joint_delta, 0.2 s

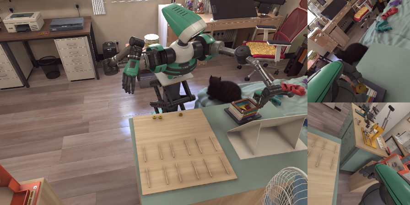R joints 130 102 -69 128 -100 115 -126, 327 -449 309, 0 0 -100, 76 -65 0, 96, tips 15 -12 123, 21 106 124, 4 106 125, -13 107 122, -28 104 102. L joints 115 19 -124 44 107 -115 158, 590 293 100, 0 0 -100, 78 -62 0, 20, tips 16 -30 124, 24 -64 125, 6 -65 126, -10 -40 66, -22 -39 59. Torso joints 191. Base. Camera 1133 -711 925, -68 32 -66, 42 91 0

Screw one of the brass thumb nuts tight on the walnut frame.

R501500501501501501500500t500500500 L564555472681429581388485t500497499i499506499m500504499r500500499l500500500 B500500500
